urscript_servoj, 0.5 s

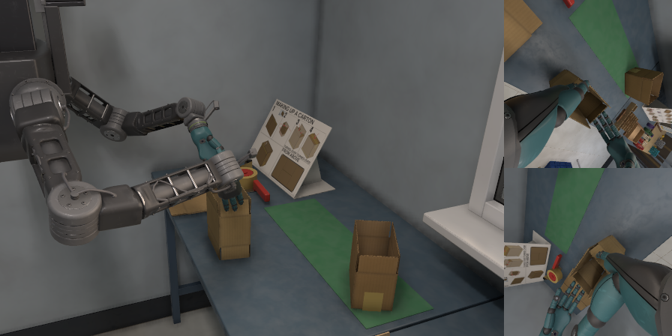R joints 9 68 -13 105 115 -62 96, 496 -271 1083, 11 99 -1, 27 -4 -96, 96, tips 16 -25 118, 27 144 97, 5 157 98, -18 146 96. L joints 41 11 -48 94 67 -65 128, 503 -164 1082, -11 -99 -1, -28 2 96, 30, tips 55 -104 75, 27 -144 97, 4 -154 100, -18 -143 100. Torso joints 428. Base. Camera 100 -1440 1652, 34 84 -41, 93 -37 1
servoj([0.1511, 1.1872, -0.2294, 1.8388, 1.9996, -1.0806, 1.6782]) # right
rq_move(0) # right
set_thumb([0.016, -0.025, 0.118]) # right
set_index([0.027, 0.144, 0.097]) # right
set_middle([0.005, 0.157, 0.098]) # right
set_ring([-0.018, 0.146, 0.096]) # right
servoj([0.7135, 0.1978, -0.8419, 1.6408, 1.1649, -1.1391, 2.2344]) # left
rq_move(174) # left
set_thumb([0.055, -0.104, 0.075]) # left
set_index([0.027, -0.144, 0.097]) # left
set_middle([0.004, -0.154, 0.100]) # left
set_ring([-0.018, -0.143, 0.100]) # left
set_torso([0.428])
set_base([0.000, 0.000, 0.0000])

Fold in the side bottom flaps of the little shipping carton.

servoj([0.2598, 1.1572, -0.3828, 1.9156, 1.7600, -1.0326, 1.8793]) # right
set_thumb([0.017, -0.025, 0.117]) # right
set_middle([0.001, 0.144, 0.111]) # right
set_ring([-0.018, 0.148, 0.094]) # right
servoj([0.7547, 0.1208, -0.9339, 1.5826, 1.0073, -1.1621, 2.3507]) # left
rq_move(176) # left
set_index([0.027, -0.143, 0.097]) # left
set_middle([0.004, -0.153, 0.102]) # left
set_ring([-0.017, -0.143, 0.099]) # left
